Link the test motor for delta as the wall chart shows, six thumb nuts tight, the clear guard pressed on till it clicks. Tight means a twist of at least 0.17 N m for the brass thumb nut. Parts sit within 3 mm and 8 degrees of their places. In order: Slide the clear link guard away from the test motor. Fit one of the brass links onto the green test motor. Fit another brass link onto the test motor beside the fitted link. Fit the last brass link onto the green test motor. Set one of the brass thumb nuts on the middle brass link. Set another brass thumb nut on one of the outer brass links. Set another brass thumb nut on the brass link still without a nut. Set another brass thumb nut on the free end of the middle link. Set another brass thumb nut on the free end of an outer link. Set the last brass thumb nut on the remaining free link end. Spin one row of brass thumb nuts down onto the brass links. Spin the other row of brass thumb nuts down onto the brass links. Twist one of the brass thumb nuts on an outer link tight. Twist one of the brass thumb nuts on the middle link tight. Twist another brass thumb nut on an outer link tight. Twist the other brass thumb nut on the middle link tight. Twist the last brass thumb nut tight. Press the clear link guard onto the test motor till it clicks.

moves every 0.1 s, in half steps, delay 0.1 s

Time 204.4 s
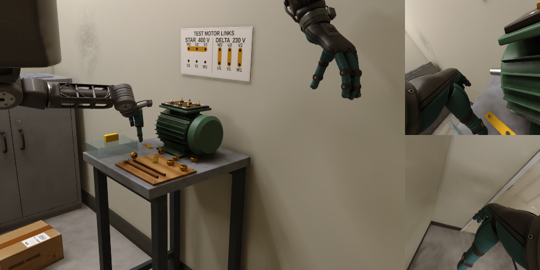C515 R571514432502600504540502408096t515488623i521606624m504606625r487607622e524445373 L440576565514595528513526404071t515512623i516396624m506457575r490460566e365523473

L502482496488514510500t500483497i500512500
L504484494485518515500t500487492i500508499
L506488492483524517500t501487484i500508489
L508492490483528517500t501490486i501512482
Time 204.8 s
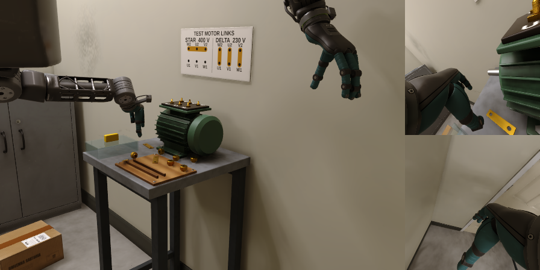C515 R571514432502600504540503408096t515488623i521606624m504606625r487607622e524445373 L441573563509598520503519402046t515494621i515410625m506457575r490460566e363518478

L506496492483530515500t501488490i501510484
L506498492484532513500t500489496i501509491
L508500492486532511500t500494499i500504498
L508504492486532509500t500499499i501504499m500500499r500500499e495456532
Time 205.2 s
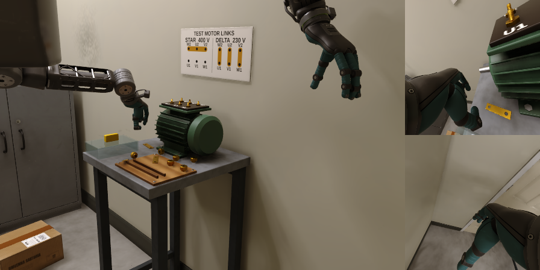C515 R571514432502600504540503408096t515488623i521606624m504606625r487607622e524445373 L442572561501600506479506402024t517479607i516424608m506457575r490460566e361509485

L508506494488534506500t501500500i500504500r499500500
L508508496490536506500i500505500r500500501
L508510496490536504500t500499500r500500501
L508512496492536502500t499498499i500502499r501500500
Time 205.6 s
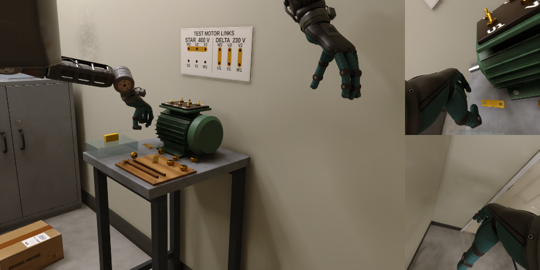C515 R571514432502600504540503408096t515488623i521606624m504606625r487607622e524445373 L444573559496600498455497411019t517477606i517429607m506456574r490460566e360501491

L506512498496536498500t500493498i501506498m500500498r500500497
L506512498498538496500t500499500i500502500m500500501r500500499
L504514498500538496500t501496499i501505499m500500499r500500498
L506514500502536494500t500502501i499497501m500500502r500500501
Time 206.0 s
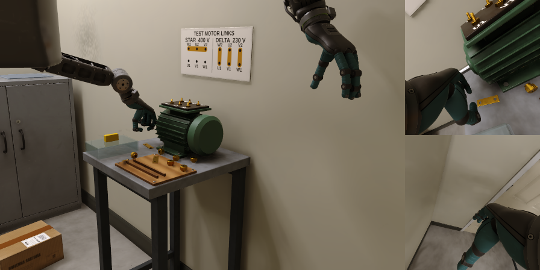C515 R571514432502600504540503408096t515488623i521606624m504606625r487607622e524445373 L445576558495600496433493426012t517473605i518434606m506457573r490460565e361495495

L504514502504530494500t500502501m500500501
L504514502504524494500
L502514500504518496500r500500501
L502512500504510496500
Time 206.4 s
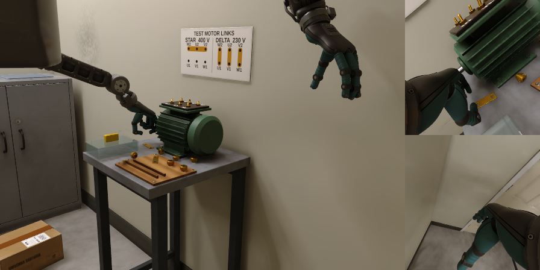C515 R571514432502600504540502408096t515488623i521606624m504606625r487607622e524445373 L446579558499600499418498443016t517474606i517432607m506457574r490460565e362493497

L502508500502504498500
hold
hold
hold
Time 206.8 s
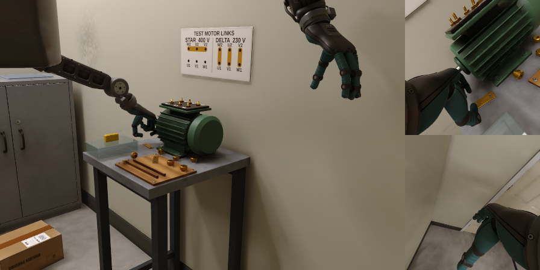C515 R571514432502600504540502408096t515488623i521606624m504606625r487607622e524445373 L447581558500600500415500447016t517475606i517431607m506457574r490460566e362494496

hold
hold
L500520498
L500538498
L502542496
